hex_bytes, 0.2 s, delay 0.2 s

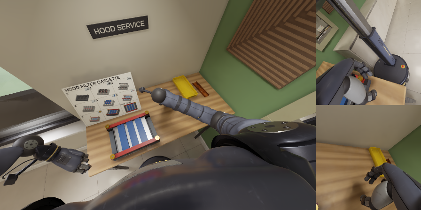R 29 588 400, -1 100 0, 38 0 93, 35, tips 14 22 124, 24 72 125, 6 72 125, -10 40 66, -21 39 60. L -366 587 22, 0 100 0, -92 0 38, 35, tips 15 -21 124, 24 -72 125, 7 -72 125, -10 -40 66, -22 -39 60. Base. Head -18 58. Camera 746, 0 85 53, 100 0 0

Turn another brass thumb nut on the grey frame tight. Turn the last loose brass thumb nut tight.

800800800800800800A3A800800800800800800800800800800800800800800800804807801800800800A22800800800800800800800800800800800800800800800800800800800800
